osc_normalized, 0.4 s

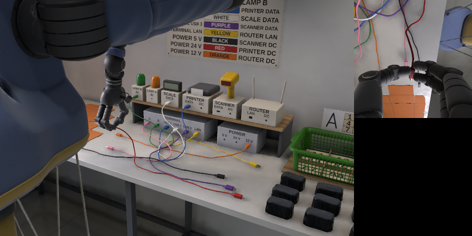R 556 31 123, 2 12 -99, -98 18 0, 4, tips 0 -16 158, 15 9 160, -15 12 160. Base. Camera -550 -763 662, 85 39 -35, 42 -91 0

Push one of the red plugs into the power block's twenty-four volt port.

[0.182, -0.482, 0.281, -0.020, -0.037, -0.409, 1.00, 0.000, 0.000, 0.000, 0.000, 0.000, 0.000, 0.000, 0.000, 0.000, 0.000, 0.000, 0.000]
